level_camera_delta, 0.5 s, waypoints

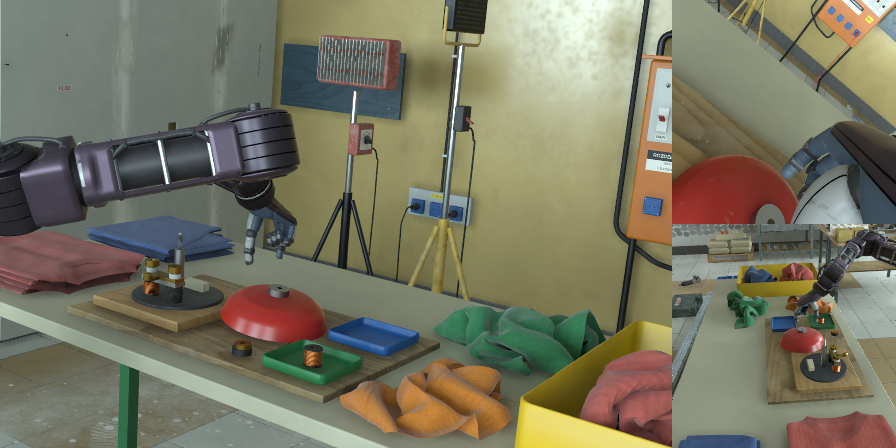R -92 369 1487, -5 100 4, 65 0 76, 40, tips 13 2 105, 13 74 105, 5 37 63, -9 34 55, -18 33 50. Base. Camera 505, 2 20 98, 100 -7 0

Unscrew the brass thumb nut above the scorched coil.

R388507514482532485485t500512500i500491500m500500501r500500501l501500499 B500500500
